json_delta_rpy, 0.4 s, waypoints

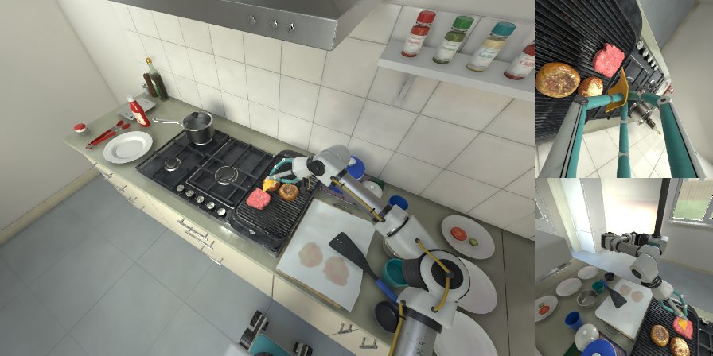R 592 303 1123, -6 71 -70, -6 70 72, 3, tips 0 -7 200, 8 4 201, -7 4 200. Base. Camera 112 36 1815, 53 32 -79, 51 -86 0

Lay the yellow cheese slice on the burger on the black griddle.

{"arm": {"position": {"x": -40.6, "y": 83.4, "z": -41.0}, "rotation": {"roll": 0.0, "pitch": 0.1, "yaw": 0.8}, "grip": 0.00, "thumb": {"thumb_x": 0.0, "thumb_y": 1.1, "thumb_z": -0.3}, "index": {"index_x": -1.4, "index_y": -0.8, "index_z": -0.4}, "middle": {"middle_x": 0.6, "middle_y": -0.4, "middle_z": 0.2}}, "base": {"forward": 0.0, "left": -0.2, "turn_left": 0.0}}
